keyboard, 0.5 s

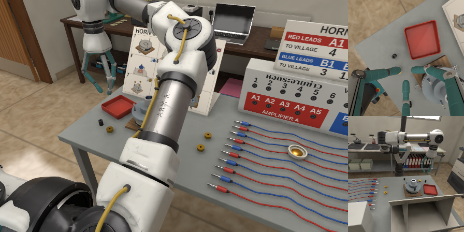R -238 414 687, 0 100 0, 100 0 8, 25, tips 0 -19 199, 17 10 200, -16 9 199. Base. Camera 1385, 0 61 79, 100 0 0

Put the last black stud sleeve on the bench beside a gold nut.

> d109 r20 w33 x1
